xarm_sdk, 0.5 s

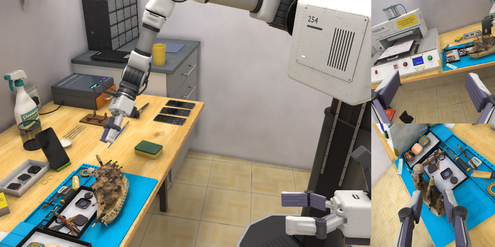R 711 -269 189, 61 43 -66, 19 -89 -41, 34. L 583 327 333, 76 -63 -15, -63 -69 -35, 96. Camera 919 599 718, -43 -76 -48, -88 48 1
right.set_servo_cartesian([710.7, -268.6, 189.3, -148.5, -39.0, -9.1])
right.set_gripper_position(302)
left.set_servo_cartesian([582.6, 327.5, 332.8, -112.8, -67.7, -108.2])
left.set_gripper_position(850)

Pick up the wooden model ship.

right.set_servo_cartesian([727.0, -257.3, 172.3, -148.5, -39.0, -9.1])
left.set_servo_cartesian([582.6, 327.4, 332.8, -112.7, -67.7, -108.3])
